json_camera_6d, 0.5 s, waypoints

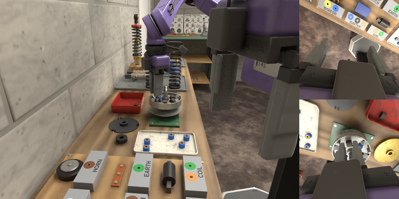R 22 -29 710, 1 92 39, -41 -35 84, 18. L 105 21 237, 1 92 38, -18 -37 91, 94. Base. Camera 352, -1 -92 -38
{"right": {"position": [0.022, -0.029, 0.710], "rotation": [-0.913, 0.162, -0.373, -0.407, -0.350, 0.844], "gripper": 0.018}, "left": {"position": [0.105, 0.021, 0.237], "rotation": [-0.984, 0.075, -0.162, -0.178, -0.373, 0.911], "gripper": 0.094}, "base": [0.000, 0.000, 0.000]}

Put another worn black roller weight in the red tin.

{"right": {"position": [0.023, -0.009, 0.719], "rotation": [-0.909, 0.166, -0.382, -0.417, -0.348, 0.840], "gripper": 0.018}, "left": {"position": [0.105, 0.021, 0.237], "rotation": [-0.984, 0.075, -0.161, -0.178, -0.373, 0.911], "gripper": 0.094}, "base": [0.000, 0.000, 0.000]}
